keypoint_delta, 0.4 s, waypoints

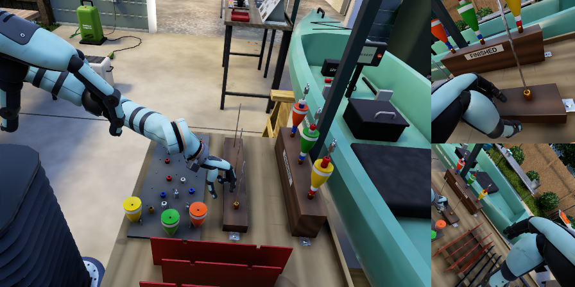R -140 170 230, 0 100 0, 99 0 14, 81, tips 13 -10 103, 18 89 104, 3 90 105. L 62 564 492, 19 92 -35, -88 0 -47, 24, tips 13 -14 104, 13 -64 106, 6 -37 59. Base. Camera 616, 5 63 77, 100 -7 0

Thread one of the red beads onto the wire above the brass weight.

R499500501501500499501500499 L368505580504491481512491484t500500500i500501500m500501503 B500500500
